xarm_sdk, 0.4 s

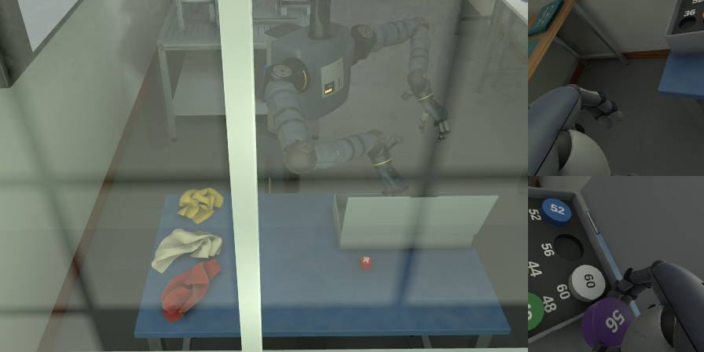R 492 -122 131, -1 0 -100, 99 -16 -1, 49, tips 16 14 124, 24 78 125, 6 78 125, -10 43 56, -22 42 51. L 397 281 163, 0 0 -100, -100 1 0, 60, tips 15 -9 124, 24 -84 125, 7 -85 125, -10 -40 66, -21 -39 60. Base. Camera 1127 -1390 1272, -56 57 -60, 72 69 -2
right.set_servo_cartesian([491.7, -122.3, 131.3, -179.4, 0.1, 80.8])
right.set_gripper_position(434)
right.move_thumb(16.1, 14.1, 124.4)
right.move_index(24.4, 78.0, 125.3)
right.move_middle(6.4, 78.1, 125.2)
right.move_ring(-10.0, 43.0, 55.8)
right.move_little(-21.8, 41.5, 50.7)
left.set_servo_cartesian([396.8, 280.7, 162.8, -179.8, 0.0, -90.4])
left.set_gripper_position(534)
left.move_thumb(14.5, -9.1, 123.9)
left.move_index(24.0, -84.4, 125.4)
left.move_middle(6.6, -84.5, 124.7)
left.move_ring(-9.9, -40.5, 66.0)
left.move_little(-21.4, -39.3, 59.7)
base.move(0.0, 0.0, 0.0)

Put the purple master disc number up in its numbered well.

right.set_servo_cartesian([553.6, -78.0, 129.6, -179.7, -0.1, 80.8])
right.set_gripper_position(305)
right.move_thumb(17.4, 36.2, 120.4)
right.move_index(22.8, 66.4, 124.0)
right.move_middle(6.1, 65.9, 122.0)
right.move_ring(-10.3, 42.4, 55.9)
right.move_little(-21.2, 41.0, 51.1)
left.set_servo_cartesian([396.6, 280.6, 163.1, -179.8, 0.0, -90.4])
left.set_gripper_position(533)
left.move_thumb(14.6, -9.1, 123.9)
left.move_index(24.0, -84.6, 125.4)
left.move_middle(6.5, -84.7, 124.8)
left.move_ring(-9.9, -40.5, 66.1)
left.move_little(-21.2, -39.4, 59.7)
